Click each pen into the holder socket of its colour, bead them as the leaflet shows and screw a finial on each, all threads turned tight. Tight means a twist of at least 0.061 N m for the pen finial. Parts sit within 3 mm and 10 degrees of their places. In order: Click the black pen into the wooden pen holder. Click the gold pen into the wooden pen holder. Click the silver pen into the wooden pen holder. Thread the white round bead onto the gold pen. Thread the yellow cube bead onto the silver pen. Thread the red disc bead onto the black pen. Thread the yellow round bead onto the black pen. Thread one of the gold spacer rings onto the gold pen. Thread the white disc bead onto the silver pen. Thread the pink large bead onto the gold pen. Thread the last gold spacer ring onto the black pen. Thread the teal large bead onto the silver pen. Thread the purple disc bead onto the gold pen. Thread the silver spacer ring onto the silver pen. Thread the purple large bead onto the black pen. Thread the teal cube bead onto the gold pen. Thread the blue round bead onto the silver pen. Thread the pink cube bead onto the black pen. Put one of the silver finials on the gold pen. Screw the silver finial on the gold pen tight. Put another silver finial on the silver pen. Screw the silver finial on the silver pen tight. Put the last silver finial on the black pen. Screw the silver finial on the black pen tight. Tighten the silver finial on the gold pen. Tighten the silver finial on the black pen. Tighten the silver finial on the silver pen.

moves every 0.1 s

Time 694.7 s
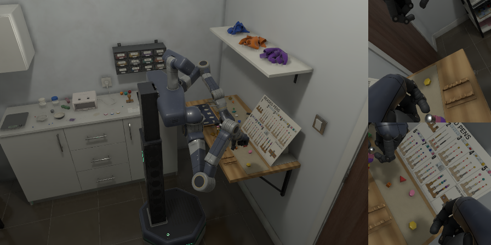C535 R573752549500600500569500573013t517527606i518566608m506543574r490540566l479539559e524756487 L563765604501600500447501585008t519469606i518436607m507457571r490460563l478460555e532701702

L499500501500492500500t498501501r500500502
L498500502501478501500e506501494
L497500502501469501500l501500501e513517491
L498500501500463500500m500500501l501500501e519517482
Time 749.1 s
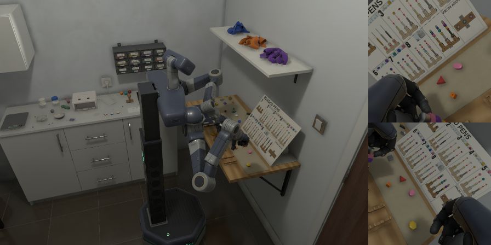C535 R573752548500600500569500573013t517527606i518566608m506543574r490540566l479539559e524756487 L562768604500600500404500471003t516466606i518441608m507457568r490459560l479460554e550704672

L497499502500498500500t502498499m500499499r499499499l500500499
hold
L498500501
Lt501497498i500506497
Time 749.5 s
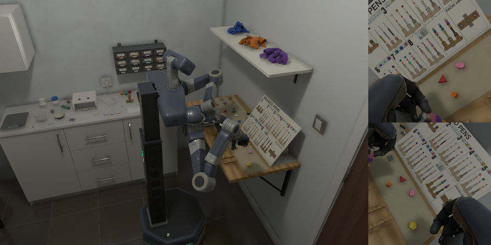C535 R573752549500600500569500573013t517527606i518566608m506543574r490540566l479539559e524756487 L562768605500600500405500469003t517466606i518441608m507456567r490458559l479460553e550704672

Lt501495498i501507497m500500498r500499498l500499499
Lm500500497
Li502508497r500499498l500499498
L498500501500499500500m500499498r500499498
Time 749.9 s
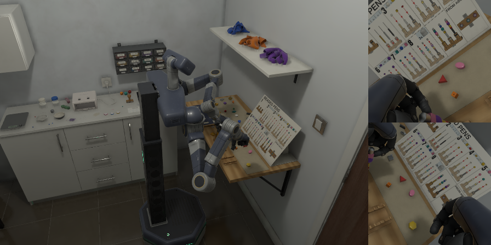C535 R573752549500600500569500573013t517527606i518566608m506543574r490540566l479539559e524756487 L562768605500600500405500469003t517466606i519441608m507456564r490457558l478459552e550704672

L497500500500494500500t502494497
L497500500500490500500e502495489
L497500500500493500500
hold
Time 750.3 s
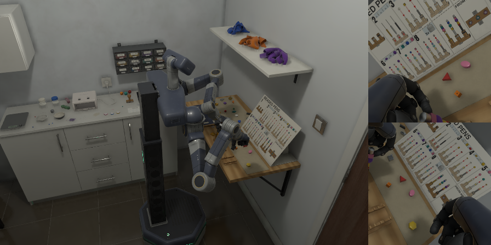C535 R573752549500600500569500573013t517527606i518566608m506543574r490540566l479539559e524756487 L562768605500600500409500460004t517467606i519441609m507455563r490457556l478458551e551703669

hold
hold
L498500500500491500500e499487488
L497500500500484500500e500486482
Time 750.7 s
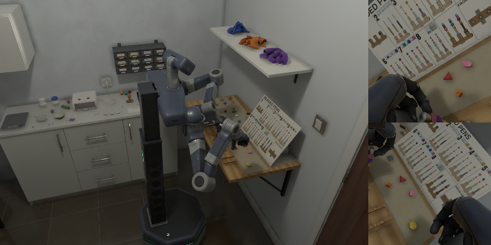C535 R573752549500600500569500573013t517527606i518566608m506543574r490540566l479539559e524756487 L562768605500600500411500455004t517467606i519441609m507455563r490457556l478458551e551700667

L497500500500488500500
L498500500
hold
hold
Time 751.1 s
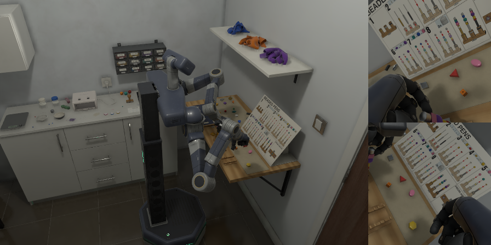C535 R573752549500600500569500573013t517527606i518566608m506543574r490540566l479539559e524756487 L562768605500600500416500445003t518466606i519441609m507455563r490457556l478458551e551699664

hold
hold
Lt501496498i500505497
Lt500499499i500502499
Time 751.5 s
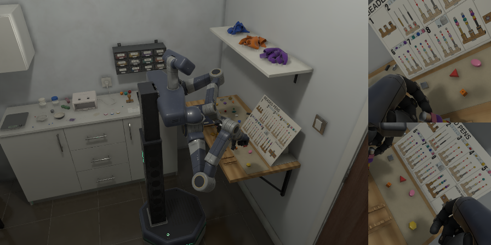C535 R573752549500600500569500573013t517527606i518566608m506543574r490540566l479539559e524756487 L562768605500600500416500445003t518466606i519441609m507455563r490457556l478458551e551699664

Lt500501500i500499500
Lt500503500i500498500
Lt500504501i500497500
Lt500505500i500496500
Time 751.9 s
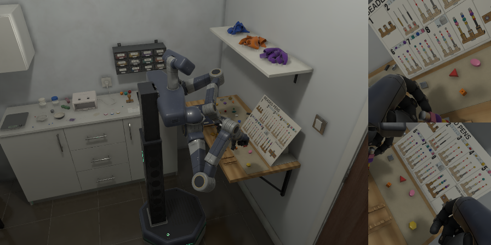C535 R573752549500600500569500573013t517527606i518566608m506543574r490540566l479539559e524756487 L562768604500600500416500446008t518470606i519439609m507455563r490457556l478458551e551699664

Lt500503500i499494499m500501505r500502503l501502502
Li499496499m500500506r500501503l501502506
Lm500500506r500502507l500501504
Li499500500m500500506l500501503
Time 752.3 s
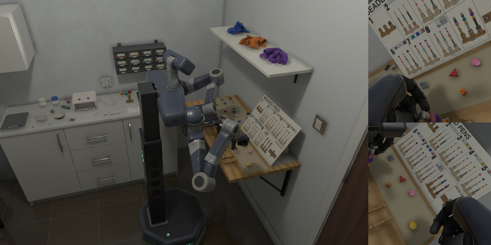C535 R573752549500600500569500573013t517527606i518566608m506543574r490540566l479539559e524756487 L562768604500600500416500446012t518472606i518434608m507455569r490459562l478460556e551699664

Lm500501505r500500503l500500502
Lr500500502
Lm500501502r500500502l500500502
hold
Ll500500502
Lr500501501
Ll501500501
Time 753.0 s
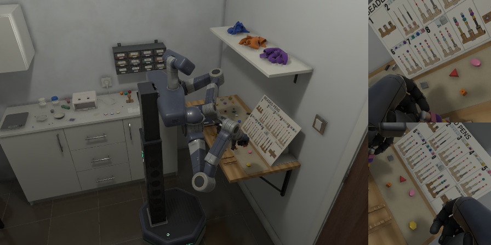C535 R573752549500600500569500573013t517527606i518566608m506543574r490540566l479539559e524756487 L562768604500600500416500446011t518472606i517434608m507457574r490460566l478461559e551699664

Li500501500
L499496501t500497500i501503499m500500499r500500499l501500499
L499493501500501500500t499500500i500501500m499500500r500499500l501500500
L499494501500504500500t500499500
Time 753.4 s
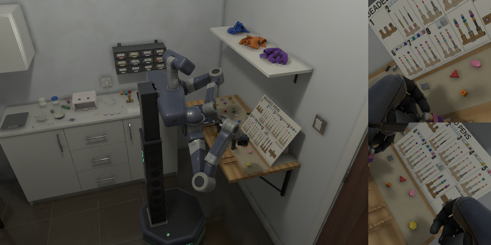C535 R573752549500600500569500573013t517527606i518566608m506543574r490540566l479539559e524756487 L562766604500600500415500447009t517471606i518436608m506457574r490460566l479461559e551699664

L498497500500507500500m500500501r500500501l500500501
L498498500500509500500
L499498501500512500500e496495511
L500499501500514500500
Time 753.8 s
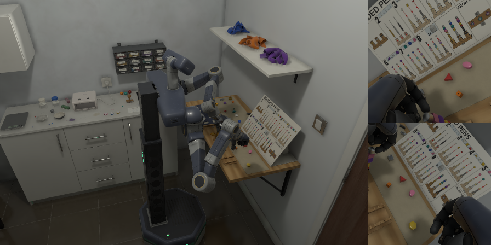C535 R573752549500600500569500573013t517527606i518566608m506543574r490540566l479539559e524756487 L562766604500600501408500461009t518470606i517435608m506457574r490460566l479461560e550697667

L499499501500516500500
L499498501499517499500
L499498501499518499500e493497520
L499499501500518500500
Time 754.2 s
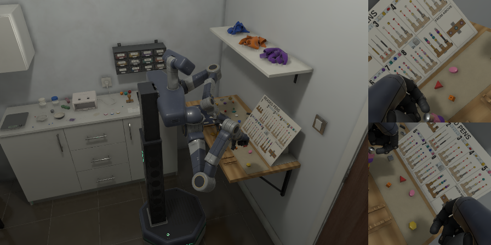C535 R573752549500600500569500573013t517527606i518566608m506543574r490540566l479539559e524756487 L562765604500600500401500486009t518470606i517435608m506457574r490460566l479461560e547696675

L499499501500518500500
L499499500500518500500
L499499501500518500500e490500521
L499499501499517500500
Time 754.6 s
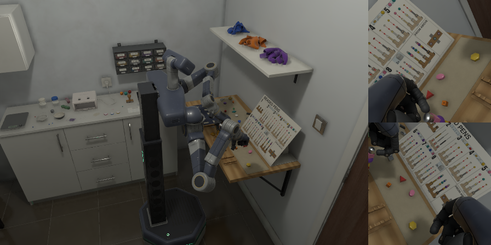C535 R573752549500600500569500573013t517527606i518566608m506543574r490540566l479539559e524756487 L562765605500600501401500514009t518470606i517435608m506457574r490460566l479461560e544697684

L499498501499516500500
L499498501500515500500
L499499501500513500500
L499499500499511500500
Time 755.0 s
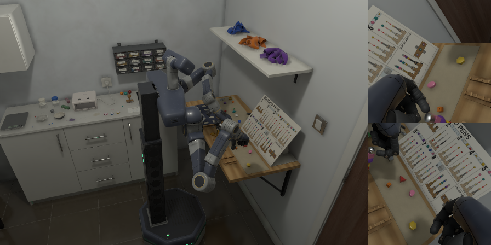C535 R573752549500600500569500573013t517527606i518566608m506543574r490540566l479539559e524756487 L562765605500600500406500535009t518470606i517435608m506457574r490460566l479461560e540698691

L500499500499508500500e494500509
L499499501500506500500
L499499501500504500500
hold
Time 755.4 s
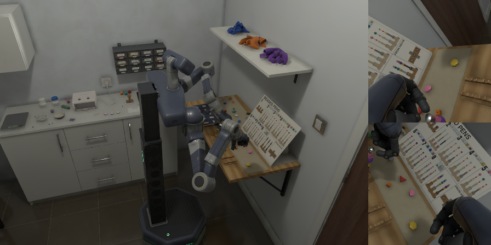C535 R573752549500600500569500573013t517527606i518566608m506543574r490540566l479539559e524756487 L562764604500600500410500543009t518470606i517435608m506457574r490460566l479461560e538698694

hold
L499500501
hold
L499500501
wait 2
Lt500495500i501505500
hold
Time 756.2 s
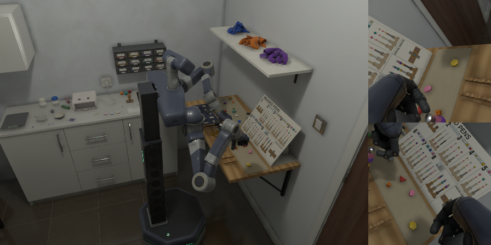C535 R573752549500600500569500573013t517527606i518566608m506543574r490540566l479539559e524756487 L563765605500600500410500543006t518468606i518437608m506457574r490460566l479461560e538699694

Li501505500
Li501505500
Li500505500
Lt500503500i500501499
Lt500500499i500502498m500500499r500500499l500500499
Lt500497498i501504497m500500497r500500497l500500497
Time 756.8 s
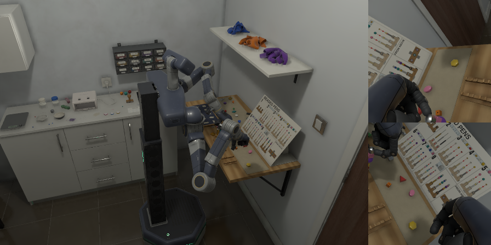C535 R573752549500600500569500573013t517527606i518566608m506543574r490540566l479539559e524756487 L563765605500600500410500543003t518467606i518441608m506457574r490460566l479461559e538699694

Lt500496498i501506497l501500497
Lm500500497r500500497
Lt500495498i501507497m500500497r500500497l501499498
Lm500500497r500500497l500500498
Lm500500497r500500497l500500498
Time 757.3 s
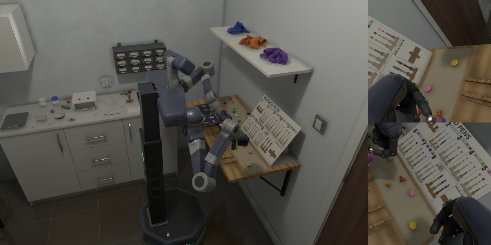C535 R573752549500600500569500573013t517527606i518566608m506543574r490540566l479539559e524756487 L563765604500600500410500543001t517465605i518443608m507457569r490460562l479460556e538699694

Lm500500497r500500497l500500498
Lm500500497l500499498
Lm500500497r500499497l500499498
hold
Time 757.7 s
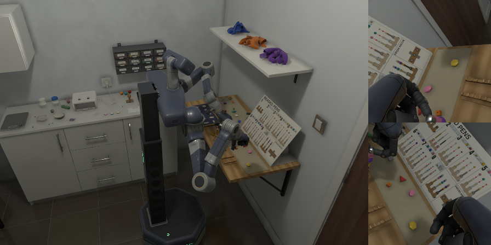C535 R573752549500600500569500573013t517527606i518566608m506543574r490540566l479539559e524756487 L563765604500600500410500543001t517465605i518442608m507457565r490460558l479459553e538699694

Lm500499498l500499498
Lm500499498r499499499
hold
hold
Lt501496498m500499499r500499499
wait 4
Li501502498m500500501r500500501l500500501
Lt500502500i500496500m500500502r500501502l500501502
Li500495500m500500503r500501503
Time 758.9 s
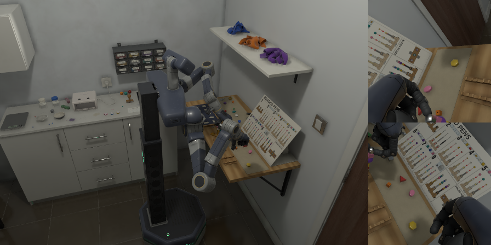C535 R573752549500600500569500573013t517527606i518566608m506543574r490540566l479539559e524756487 L563765605500600500410500543002t518465605i519441608m507455563r490458557l478459552e538699694

Lt501503500l501501502
Lm500500502r500500502
Li499500500m500501502l501500502
Lt501499500i500501500r500500502
Lt500497499i500504499m500500502
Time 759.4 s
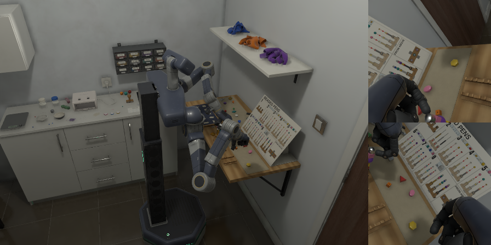C535 R573752549500600500569500573013t517527606i518566608m506543574r490540566l479539559e524756487 L563765605500600500410500543006t519468605i518438608m507455567r490459560l479460555e538699694

Lt500493498i501508498
Lt500491497i501511497l500500501
Lt499493498i502509497
Lm500500501r500500501
Lt498493497
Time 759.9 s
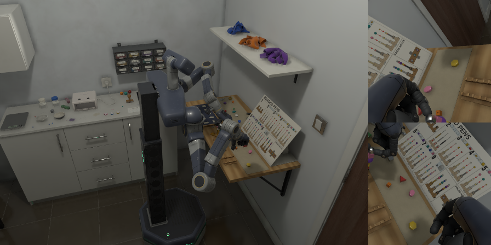C535 R573752549500600500569500573013t517527606i518566608m506543574r490540566l479539559e524756487 L563764605500600500410500543001t518464605i519442608m507455568r490459562l478460556e538699694

Li502509496
Lt497492497
Lt497492497i502509496
Lt497491497i501510496
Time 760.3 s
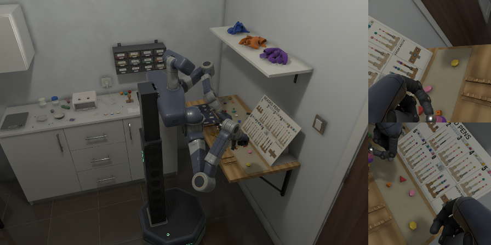C535 R573752549500600500569500573013t517527606i518566608m506543574r490540566l479539559e524756487 L563764605500600500409500542000t515463606i522442609m507455569r490459562l478460556e538699694

Li501510496
hold
Lt496499500i503502499
Lt494502500i503499499
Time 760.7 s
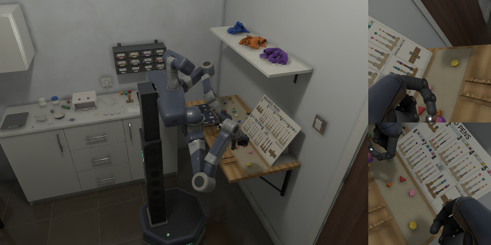C535 R573752549500600500569500573013t517527606i518566608m506543574r490540566l479539559e524756487 L563764604500600500409500542000t511463606i526444609m507455569r490459562l478460556e538699694

Li503498499
Lt500503499i500496499
Lt505503500i495495500
Lt509503500i491496500
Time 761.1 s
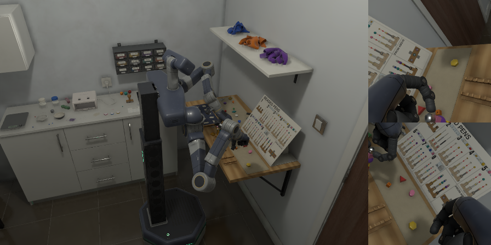C535 R573752549500600500569500573013t517527606i518566608m506543574r490540566l479539559e524756487 L563765605500600500410500543004t511466605i525439608m507455569r490459562l478460556e538699694

Lt509502500i491497500
Lt506499499i495502499
Lt503495498i499507498
Lt501492497i502511497
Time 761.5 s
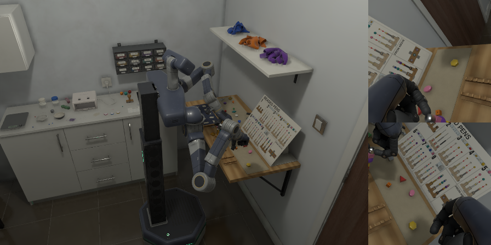C535 R573752549500600500569500573013t517527606i518566608m506543574r490540566l479539559e524756487 L563765605500600500410500543002t519465604i518441607m507455569r490459562l478460556e538699694

Lt499492498i502510497
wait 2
Lt498493497
hold
Lt498493497i502509496
Lt498492497
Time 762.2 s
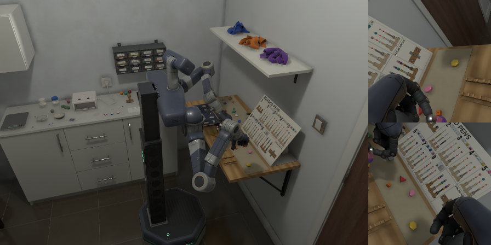C535 R573752549500600500569500573013t517527606i518566608m506543574r490540566l479539559e524756487 L563764605500600500409500543000t516464606i520442609m507455569r490459562l478460556e538699694

hold
L498501500
Lt497500500i502502499
Lt497502499i503499499
Lt497503499i504497499
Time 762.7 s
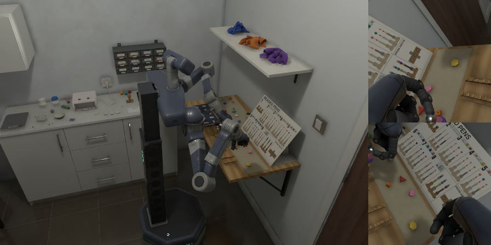C535 R573752549500600500569500573013t517527606i518566608m506543574r490540566l479539559e524756487 L563765605500600500409500542000t513464606i523442608m507455569r490459562l478460556e538699694

Lt499503500i501497500
Lt503502500i498497500
Lt506502500i495498500
Lt507501500i494498500
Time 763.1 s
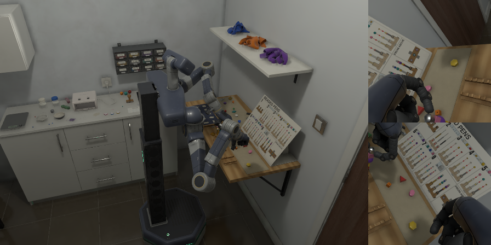C535 R573752549500600500569500573013t517527606i518566608m506543574r490540566l479539559e524756487 L563765604500600500410500543005t514467605i522439608m507455569r490459562l478460556e538699694

Lt505500500i496500500
Lt502497499i498505499
Lt501493498i501509497
Lt500491498i501511497
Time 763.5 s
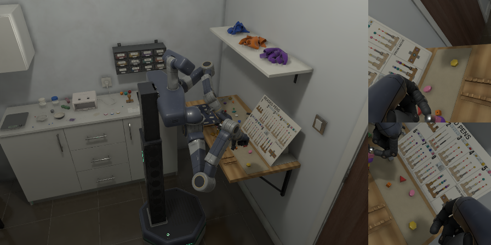C535 R573752549500600500569500573013t517527606i518566608m506543574r490540566l479539559e524756487 L563765604500600500410500543002t519465604i518441607m507455569r490459562l478460556e538699694

Lt499493498
hold
Lt499493497i502508496
Lt499493497
hold
Lt498493497
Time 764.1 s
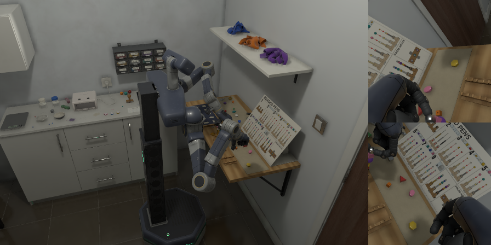C535 R573752549500600500569500573013t517527606i518566608m506543574r490540566l479539559e524756487 L563765604500600500410500543001t517464606i519442609m507455569r490459562l478460556e538699694

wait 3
Lt498501499i501500499
Lt498503499i502497499
Li502496499
Lt501502500i500497500
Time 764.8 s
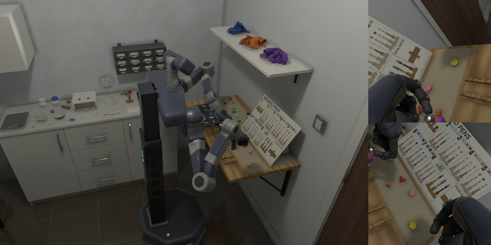C535 R573752549500600500569500573013t517527606i518566608m506543574r490540566l479539559e524756487 L563765604500600500410500543005t515466605i521439608m507455569r490459562l478460556e538699694

Lt503501500i498498500
Lt504501500i497499500
Lt503500500i498500500
Lt501498500i499503500
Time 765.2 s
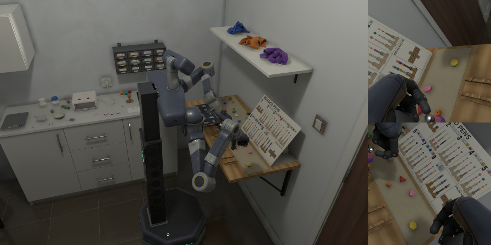C535 R573752549500600500569500573013t517527606i518566608m506543574r490540566l479539559e524756487 L563765604500600500410500543006t519467605i518438608m507455569r490459562l478460556e538699694

Lt500495499i501508498
Lt500491498i502511497
Lt499492498i502510497
hold
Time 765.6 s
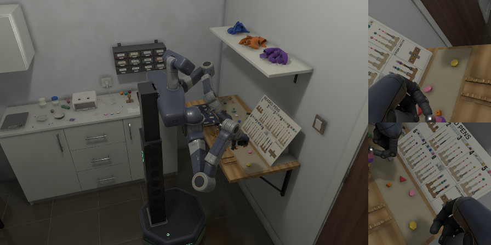C535 R573752549500600500569500573013t517527606i518566608m506543574r490540566l479539559e524756487 L563765604500600500410500543001t519464606i519442608m507455569r490459562l478460556e538699694

hold
Lt499493497
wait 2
Lt499493496
hold
Lt498493496
Lt499501500i500500499
Lt499502499i500497499
Lt500503499i500496499
Lt500502500
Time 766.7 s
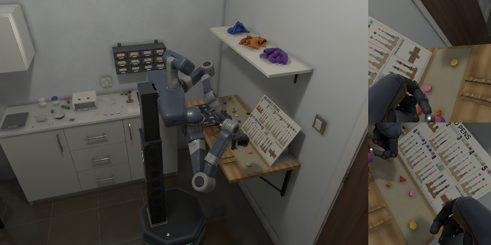C535 R573752549500600500569500573013t517527606i518566608m506543574r490540566l479539559e524756487 L563765604500600500410500543005t517467605i519438608m507455569r490459562l478460556e538699694

Lt501502500i499498500
Lt502501500
hold
Lt501499500i499502500
Lt500496499i500506499
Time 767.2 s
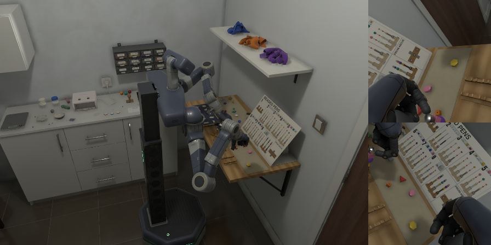C535 R573752549500600500569500573013t517527606i518566608m506543574r490540566l479539559e524756487 L563765604500600500410500543006t519467605i518438608m507455569r490459562l478460556e538699694

Lt500492498i501510497
Lt500491498i502510497
Lt499493498
hold
Li501508496
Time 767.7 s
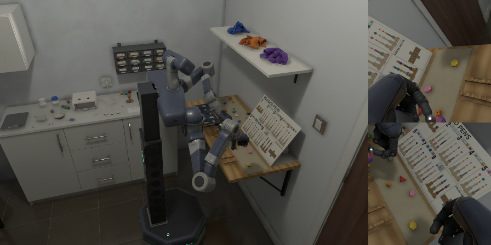C535 R573752549500600500569500573013t517527606i518566608m506543574r490540566l479539559e524756487 L563765604500600500410500543001t518464605i518442608m507455569r490459562l478460556e538699694

hold
Lt499494497
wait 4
Lt500496498i501505497
Lt500500499i500499499
Lt501503500i500496500
Lt500503500
hold
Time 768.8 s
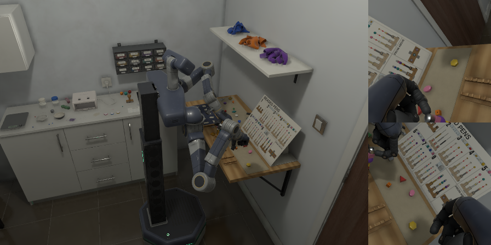C535 R573752549500600500569500573013t517527606i518566608m506543574r490540566l479539559e524756487 L563765605500600500410500543005t518467605i518438608m507455569r490459562l478460556e538699694

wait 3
Lt500501501i500499500m500501503r500500502l500500501
Lt499502501m500501505l500500502
Lr500500502
L499495501t499504501i499497500r500500502
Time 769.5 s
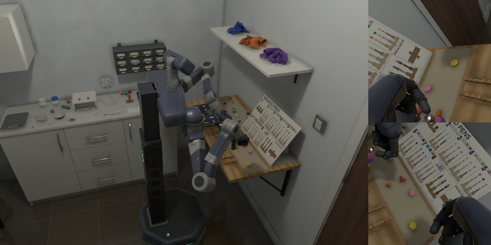C535 R573752549500600500569500573013t517527606i518566608m506543574r490540566l479539559e524756487 L563765604500600500410500543007t517469606i518437608m507456573r490459564l478460558e538699694

L498487502m500500501l500501501
L496485509500496500500r500501501
L493490520500490500500r500501501
L491496528500485500500l501500501
